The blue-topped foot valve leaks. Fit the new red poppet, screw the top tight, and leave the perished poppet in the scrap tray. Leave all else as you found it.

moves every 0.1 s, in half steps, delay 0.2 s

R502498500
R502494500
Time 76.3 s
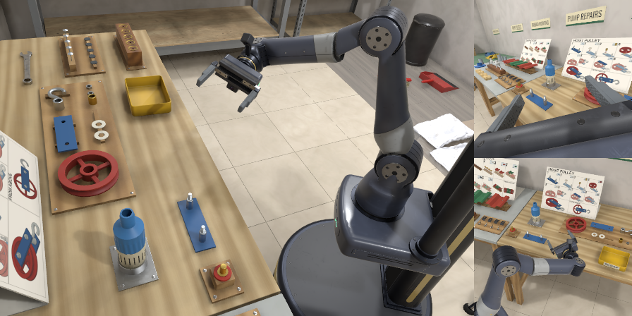C543 R498632450455507411413474542110e591588467

R502484500e500484500
R502470500e498468500
R502458500e500458500
R502448500e502456498
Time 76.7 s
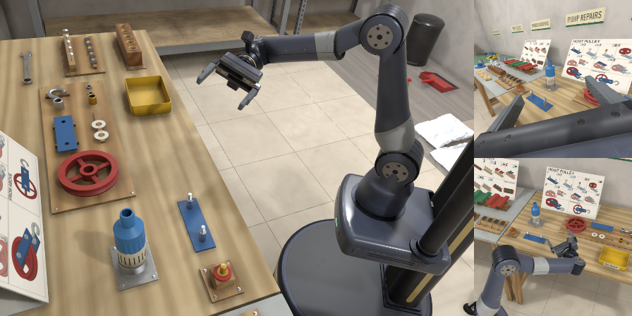C543 R498628450455507411413474542110e591585467

R502446500e502456498
R502452500e502458498
R500460500e500460500
R500460500e500460500
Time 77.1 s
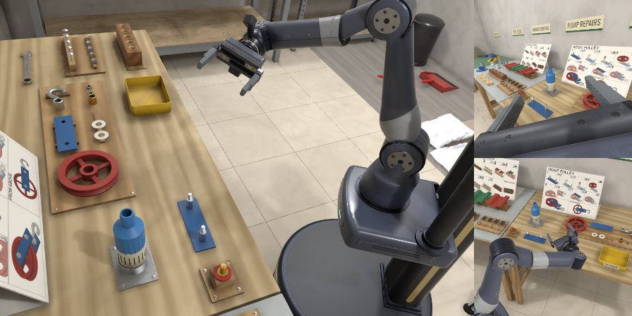C543 R498617450455507411413474542110e592575467

R502460500e500460500
R502458500e500460500
R502460500e500460500
R502460500e500460500
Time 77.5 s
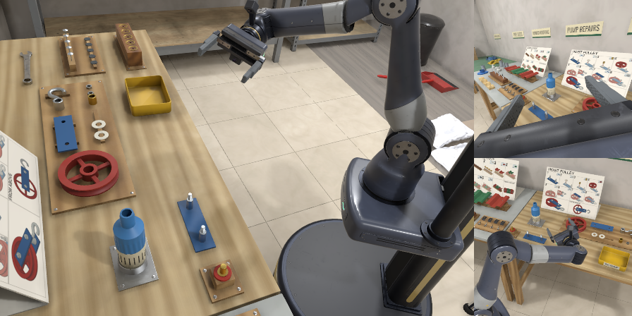C543 R498609450455507411413474542110e592567467

R502466500e498460502
R502476500e495468503
hold
hold
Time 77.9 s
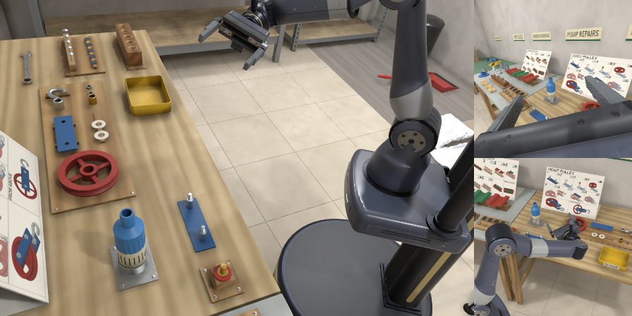C543 R498602450455507411413474542110e591559467

hold
hold
hold
B502501500
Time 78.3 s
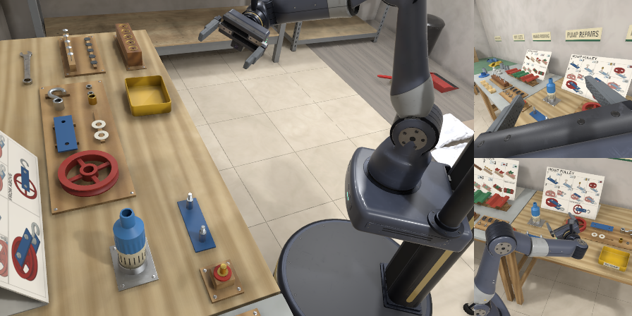C543 R498602450455507411413474542110e591558467

B512505500
B526511500
B539516500
B547519500
B549520500
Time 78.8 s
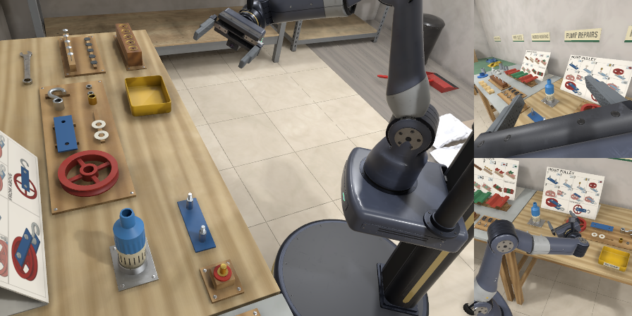C543 R491602449455507411413474542110e580558465

B547520500
B539516500
B527511500
R506498501 B512505501
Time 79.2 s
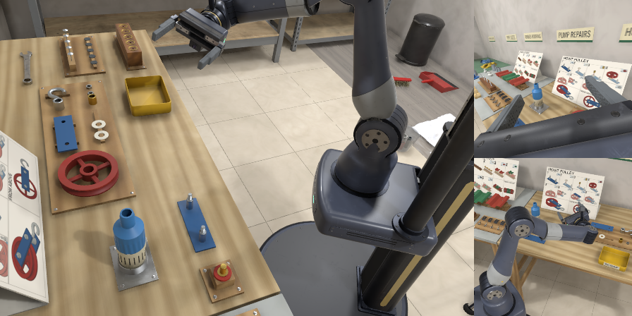C543 R468602444455507411413474542110e559558460

hold
hold
hold
hold
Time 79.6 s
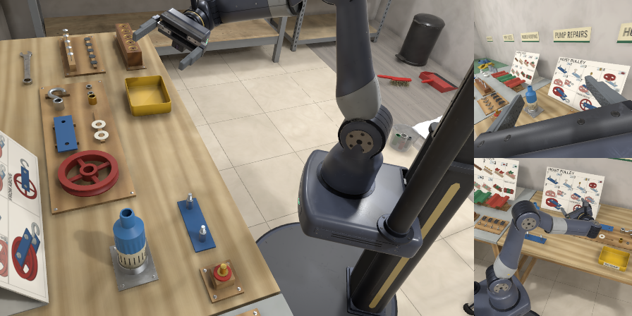C543 R463602442455507411413474542110e556558460

hold
hold
R502504488505502497500
R502510472512504490500
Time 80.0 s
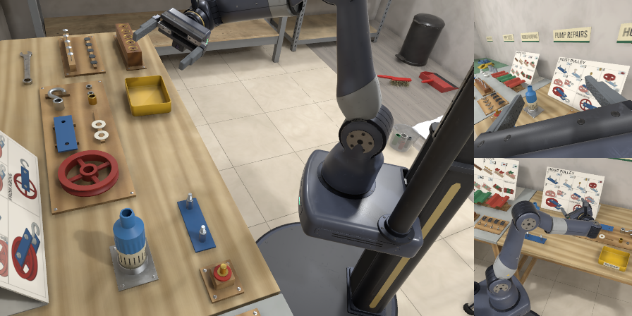C543 R463602443455507411413474542110e556558460

R501514457519504486500
R500520449522506482500
R500524441524508481500
R500524439529508479500
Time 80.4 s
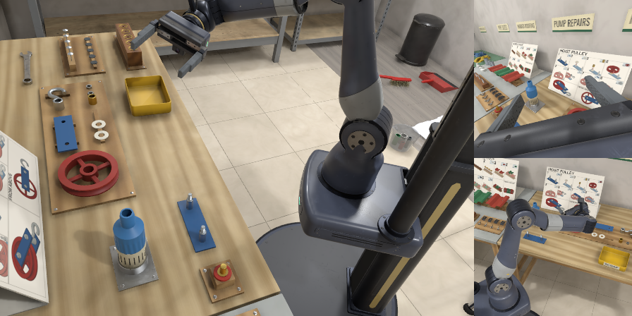C543 R463606434454522414412478542110e560556454

R502522441529508479500
R502524439527510477500
R502524439525510477500
R503524435527510477500
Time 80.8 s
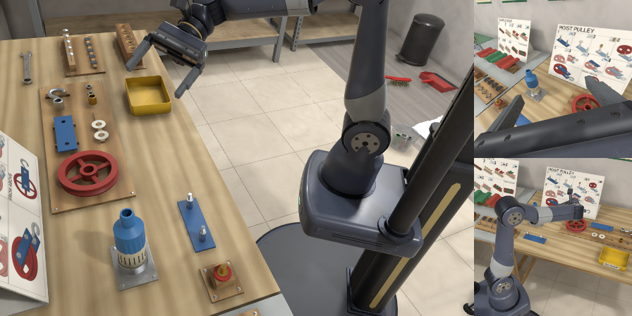C543 R463611421454547424412484544110e566553447

R503524435527512477500
R503522435525512479500
R502524431525512479500
R503526427525514477500
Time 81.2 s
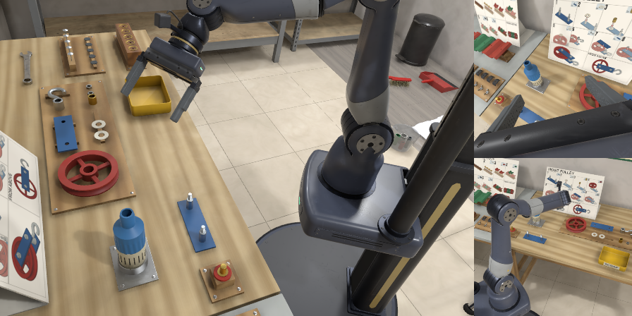C543 R463617406458568439413490548110e568552441

R503526425523514476500
R503524425523514476500
R504526421523516476500
R504526419521518478500
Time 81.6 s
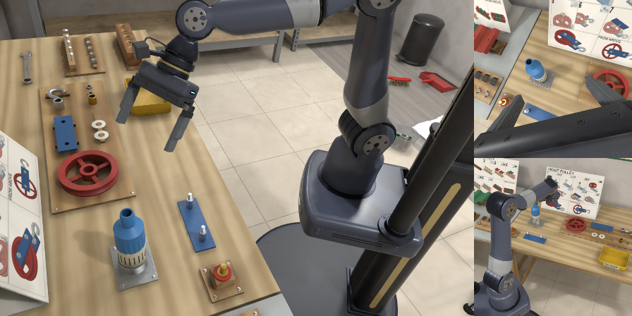C543 R463622389467584457417496555110e563554434

R504524423519516479500
R504520431516514483500
R505516448513510486500
R503510466508508491500
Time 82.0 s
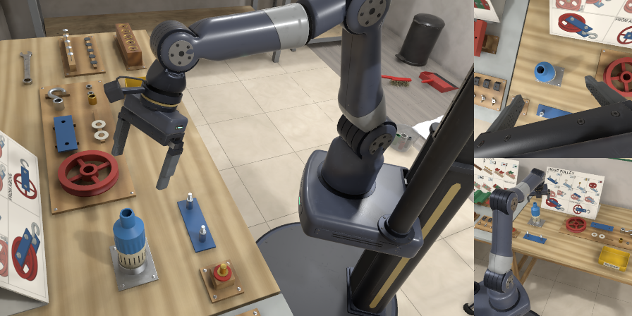C543 R463628372477594474424499565110e553559423

R501504484503504495500
hold
R502498502500500500500
hold
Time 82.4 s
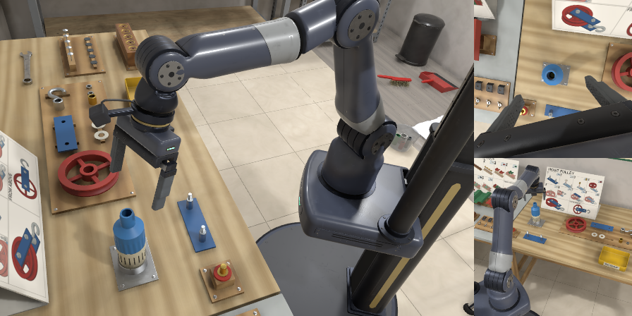C543 R464630367481596478426500567110e550562419

R502500500500500500475
R498514498505502497500
R495530495510504492500
R492550488515508485500
R489562485518510481500
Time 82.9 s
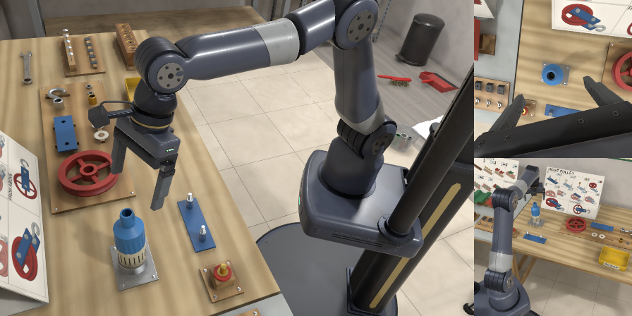C543 R463633366483597482427500568091e547564417

R489570483521510480500
R491568486518510481487
R494564491513506488500
R497556495506502493500
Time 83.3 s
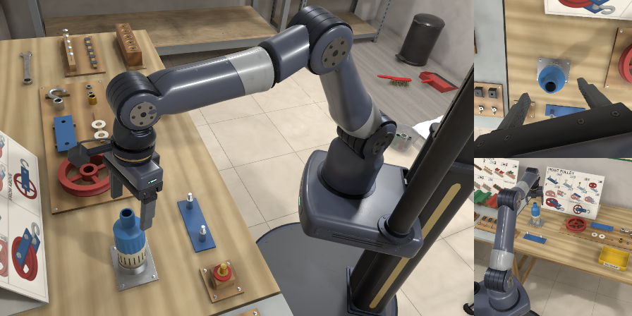C543 R461646363495600495432500573085e535577407

R500544500
R502536502500502500500
R502520500
hold
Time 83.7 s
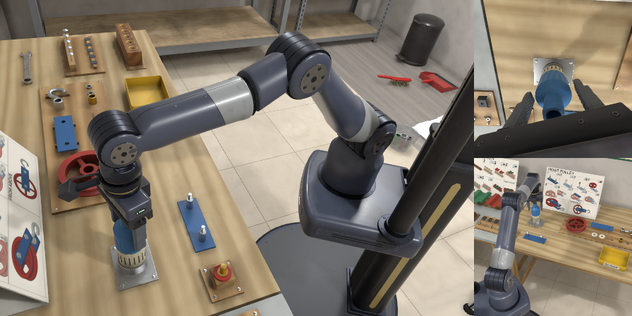C543 R460658362500600500433500575072e531582405

hold
R504496503500500500475
hold
R502498502
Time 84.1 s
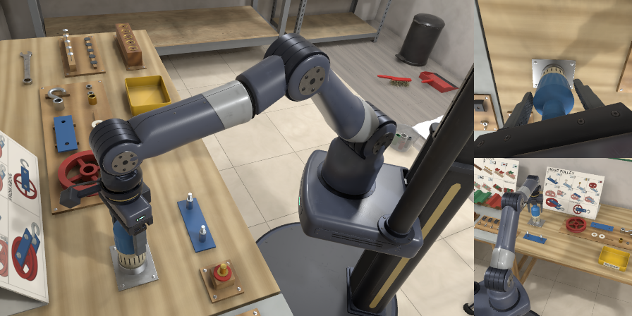C543 R460659362500600500434500575070e531582405

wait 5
R504498501
hold
hold
R504498501500472500500
R504496501500440500500
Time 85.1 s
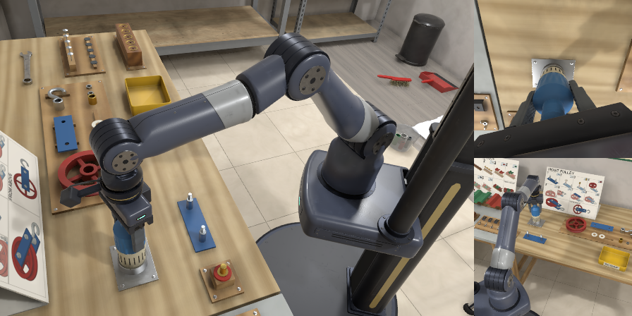C543 R460659362500600500434500575057e531582405

R504496501500414500500
R504496501500396500500
R502494500500390500500
R502492502500390500500
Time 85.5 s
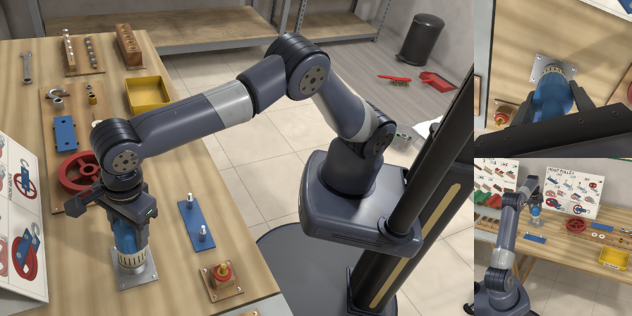C543 R460659362500600500407500536057e531582405

R502492502500390500500
R502492502500390500500
R502490500500388500500
R502490500500390500500
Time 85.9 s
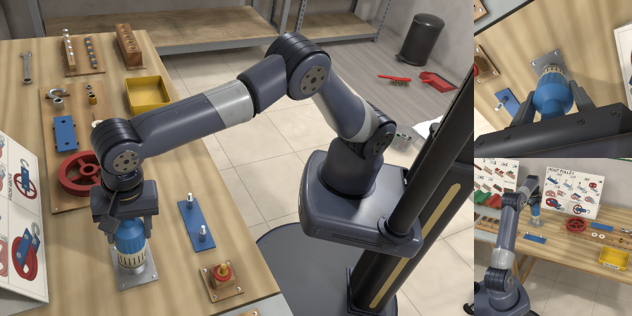C543 R460659362500600500411500455057e532582405

R502490500500390500500
R502490500500388498500
R502490500500388498500
R500490500500390500500
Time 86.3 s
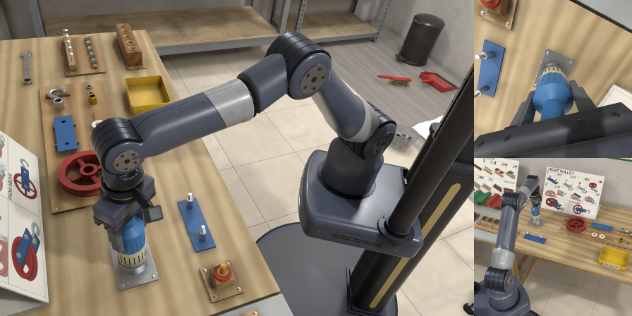C543 R460659362500600500484500401057e532581405

R500490500500390500500
R500490500500392500500
R500490500500388500500
R500490500500390500500
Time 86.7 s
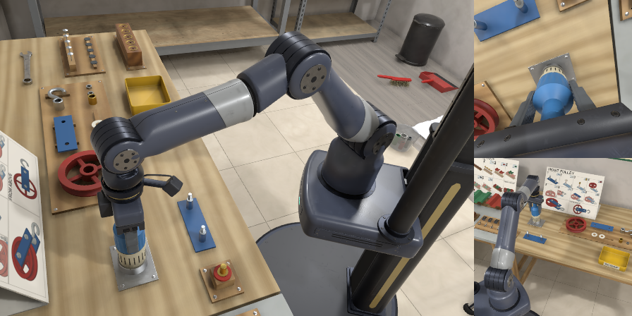C543 R460659363500600500562500421057e532582405

R500490498500390500500
R502490498500390500500
R502490498500388500500
R502490498500390500500
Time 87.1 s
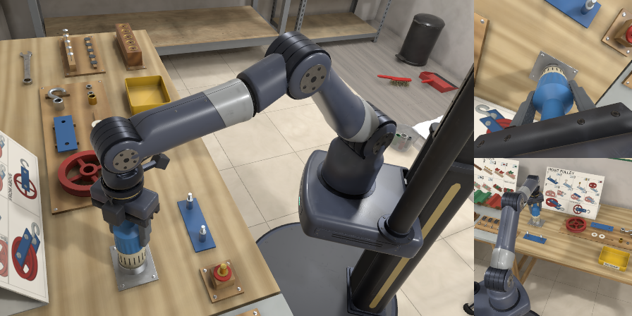C543 R460659363500600500600500493057e532582405

R502490498500390500500
R502490498500388500500
R502490498500390500500
R502490498500390500500
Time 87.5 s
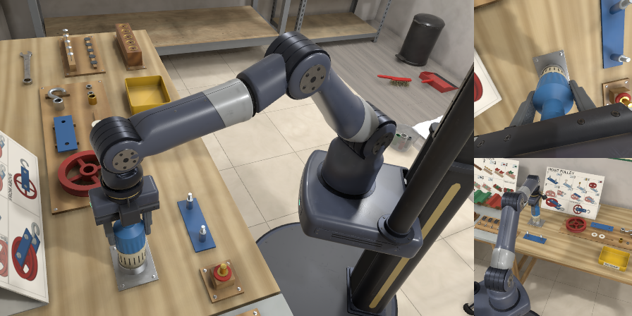C543 R460659363500600500579500561057e532582405

R504490499500390500500
R504490499500392500500
R504490501500408500500
R504490501500428500500
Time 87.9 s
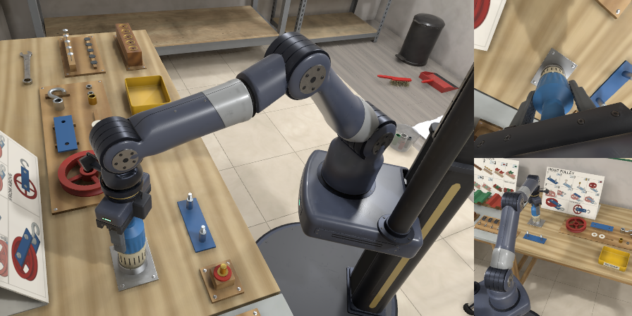C543 R460659362500600500500500600057e532582405

R504492501500460500500
hold
hold
R504494501500498500511
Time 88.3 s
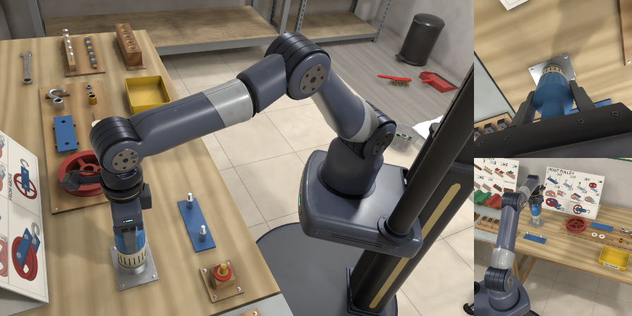C543 R460659362500600500466500594057e532582405

R504498501500502500500
R504500501500526500500
R502502500500554500500
R502500500500582500500
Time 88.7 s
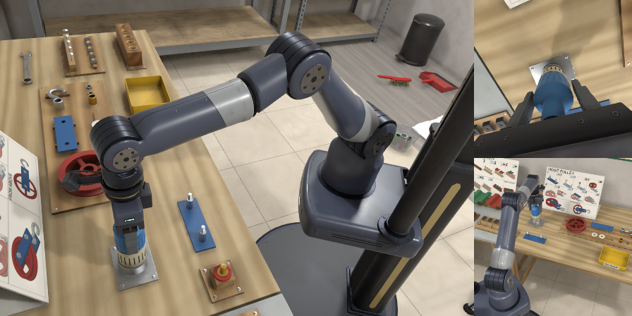C543 R460658362500600500468500595068e532582405

R502500502500602500500
R502498502500610500500
R502498502500610500500
R502498500500610500500
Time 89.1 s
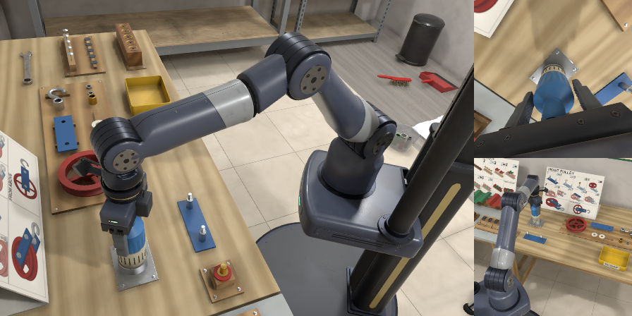C543 R460659362500600500532500595068e532582405

R502498500500608500500
R502498502500610500500
R502498502500612500500
R502498502500608500500
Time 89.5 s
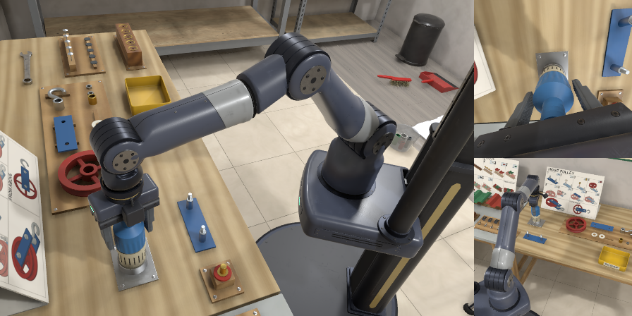C543 R460659362500600500592500540068e531582405

R502498500500610500500
R502498500500612500500
R504498501500610500500
R504498503500610500500
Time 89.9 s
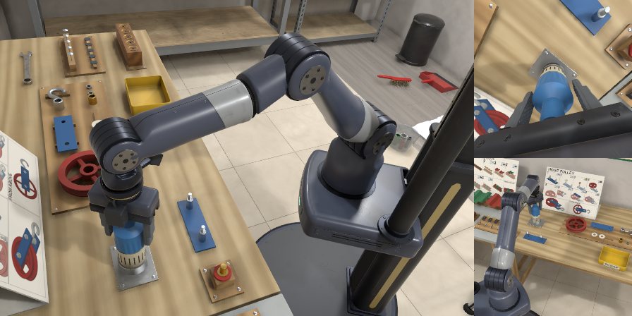C543 R460659362500600500591500460068e531582405

R502498502500608500500
R502498502500610500500
R502498500500610500500
R502498500500610502500
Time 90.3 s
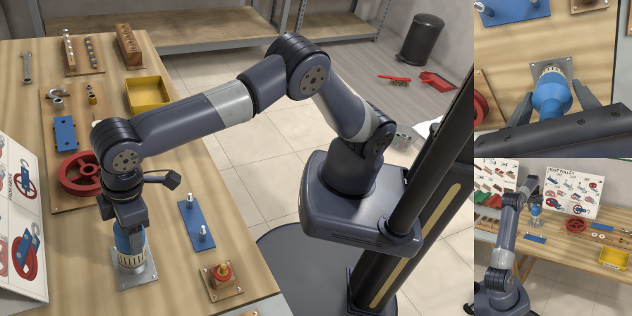C543 R460659362500600500522500403068e531582405

R502498502500610502500
R502498502500608500500
R502498502500612500500
R502498500500612500500
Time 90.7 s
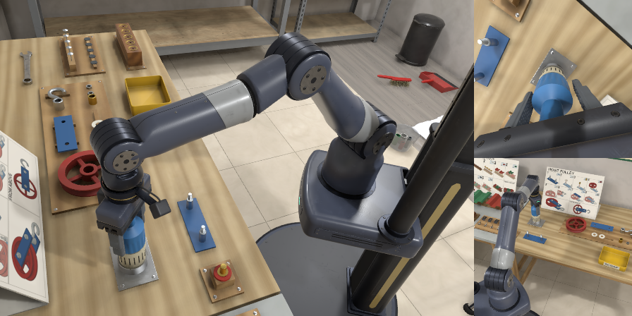C543 R460659362500600500452500412068e531582405

R502498500500608500500
R502498500500610500500
R502498502500612502500
R502496502500610502500
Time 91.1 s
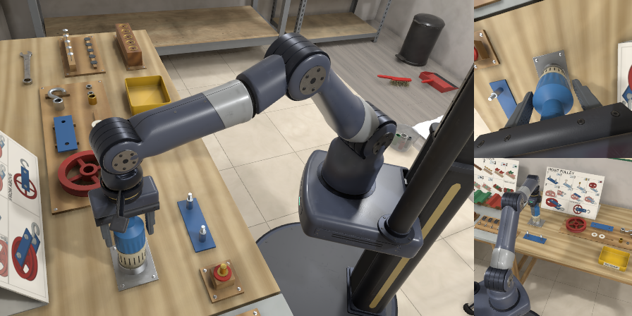C543 R460659362501600500403501476068e531582405

R502498502500606500500
R502498500500592500500
R502498500500570500479
R502498500500544500500
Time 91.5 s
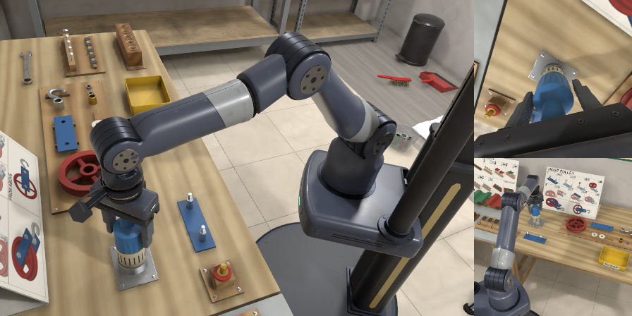C543 R460659362500600500415500553068e531582405

R502498502500516500500
R504498501500478500500
R504498501500446500500
R504498501500416500500
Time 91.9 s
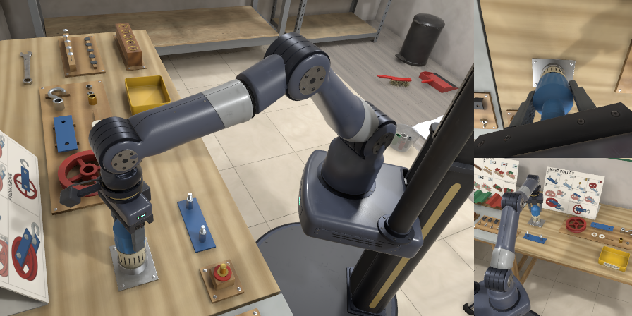C543 R460659362500600500428500569057e531582405

R504498501500398500500
R504496501500392500500
R502494502500390500500
R502494502500388500500
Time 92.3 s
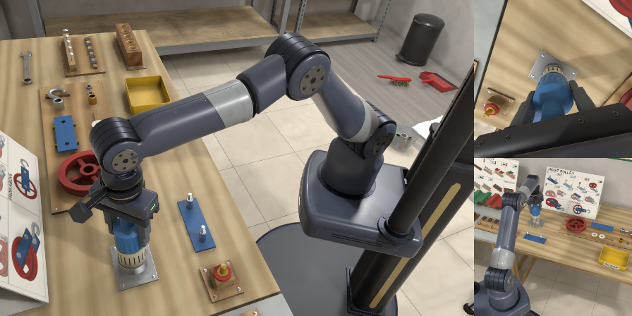C543 R460659362500600500401500516057e531582405

R502492502500390500500
R502492502500390500500
R502492500500390500500
R502492500500390500500
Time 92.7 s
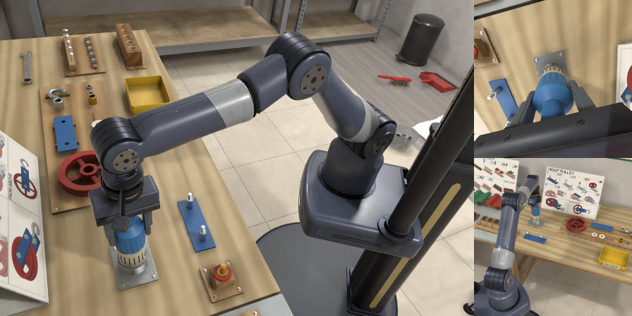C543 R460659362500600500422500437057e532581405

R500492500500390500500
R500492500500390500500
R500492500500390500500
R500492500500388500500
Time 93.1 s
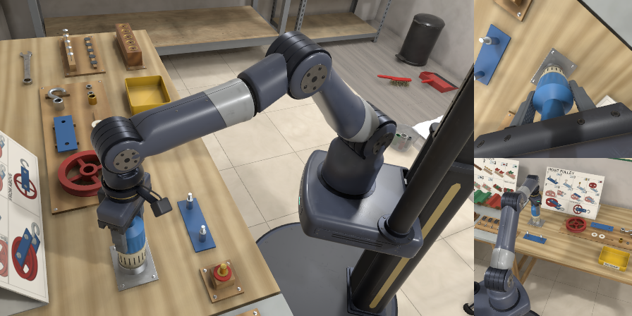C543 R460659362500600500504500400057e532581405

R500492500500390500500
R500492498500390500500
R500492498500390500500
R500492498500390500500
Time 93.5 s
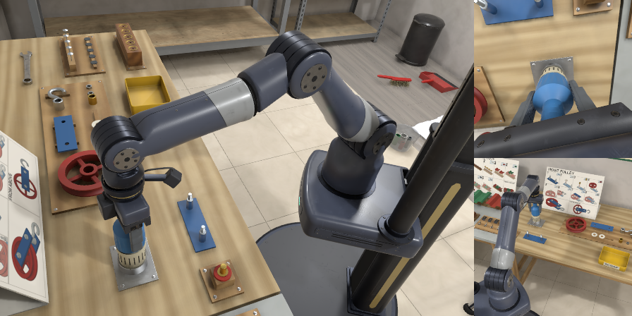C543 R460658363500600500570500428057e532581405

R500492498500392500500
R502492498500392500500
R502492498500388500500
R502492498500388500500
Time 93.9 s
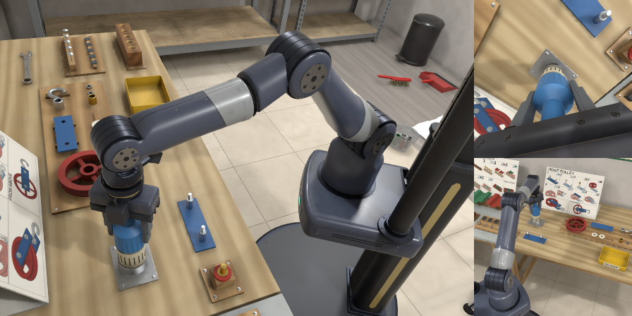C543 R460658363500600500600500502057e532581405

R502492498500388500500
R502492498500390500500
R504492499500390500500
R504492499500388500500
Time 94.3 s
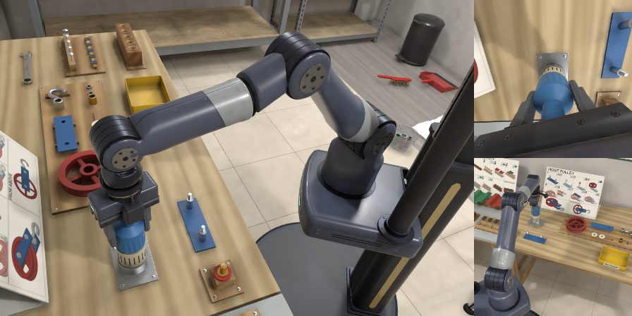C543 R460658363500600500566500575057e531582405

R504492499500392500500
R504492499500408500500
R504492499500428500500
R504492499500458500500
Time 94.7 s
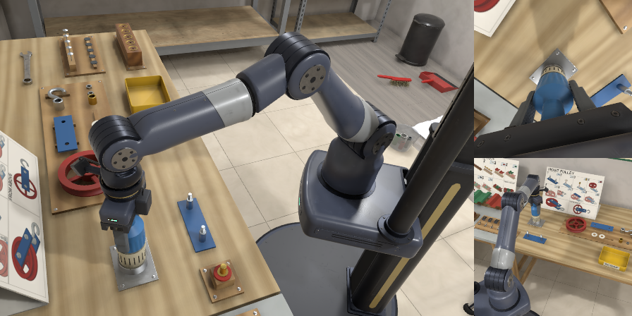C543 R460658362500600500491500600057e531582405

hold
hold
R504496501500498500511
R504498501500502500500
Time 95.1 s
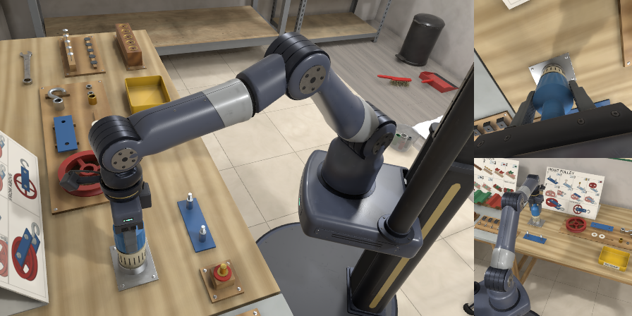C543 R460658362500600500466500594057e531582405

R504500501500526500500
R502500500500556500500
R502500500500584500500
R502498502500600500500
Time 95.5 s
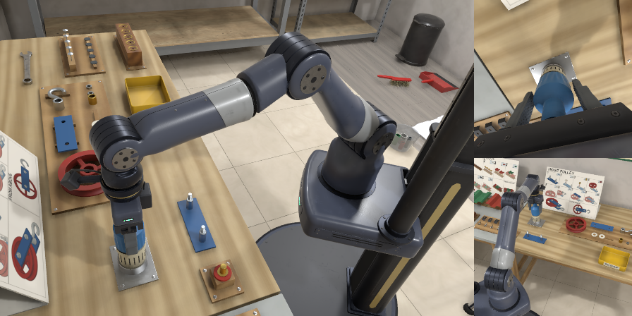C543 R460658362500600500485500599068e531582405

R502498502500608500500
R502498502500610500500
R504498501502610500500
R504498501502610500500
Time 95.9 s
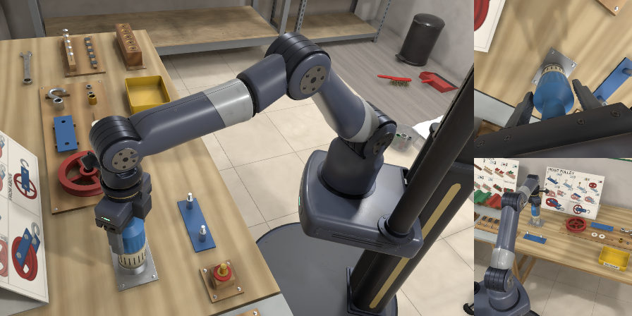C543 R460658362500600500551500586068e531582405

R502498500500610500500
R502498502500610500500
R502498502500612500500
R502498502500610502500
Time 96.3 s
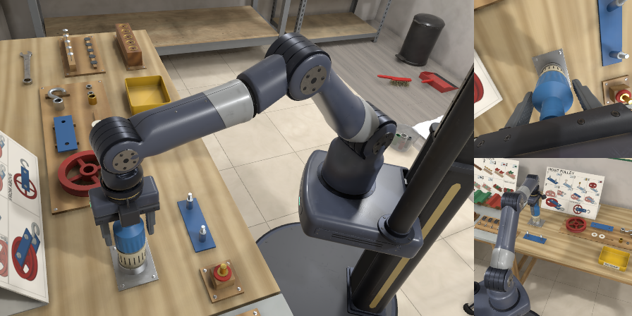C543 R460658362500600500598500521068e531582405

R502498502500608502500
R502498502500610500500
R502498500500610500500
R502498500500610500500
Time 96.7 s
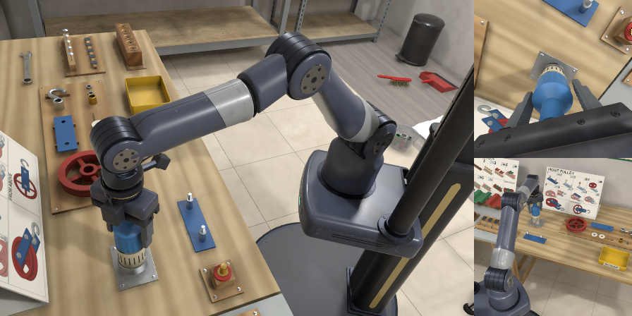C543 R460658362500600500575500434068e532582405

R502498500500610500500
R502498502500612500500
R502498502500610502500
R502498502500610502500
